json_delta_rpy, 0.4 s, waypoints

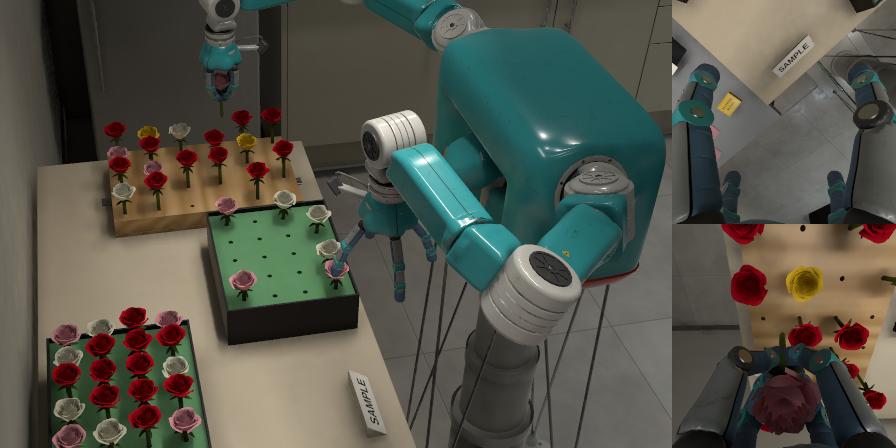R 457 -545 159, 1 0 -100, 74 67 1, 2, tips 0 -7 122, 6 0 123, 0 8 123, -10 0 123. L 349 227 305, 0 0 -100, 0 -100 0, 126, tips 0 73 123, 73 0 123, 0 -73 123, -73 0 123. Base. Camera 752 1315 1259, -23 -76 -61, -96 26 3

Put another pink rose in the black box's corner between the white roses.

{"right": {"position": {"x": -37.1, "y": 87.3, "z": 21.0}, "rotation": {"roll": 0.2, "pitch": 0.2, "yaw": 0.0}, "grip": 0.00, "thumb": {"thumb_x": 0.0, "thumb_y": 9.0, "thumb_z": -5.0}, "index": {"index_x": -13.1, "index_y": 0.0, "index_z": -8.1}, "middle": {"middle_x": -1.0, "middle_y": -16.0, "middle_z": -9.0}, "ring": {"ring_x": 17.1, "ring_y": 0.0, "ring_z": -10.0}}, "left": {"position": {"x": 0.0, "y": 0.1, "z": 0.0}, "rotation": {"roll": 0.0, "pitch": -0.1, "yaw": 0.0}}}
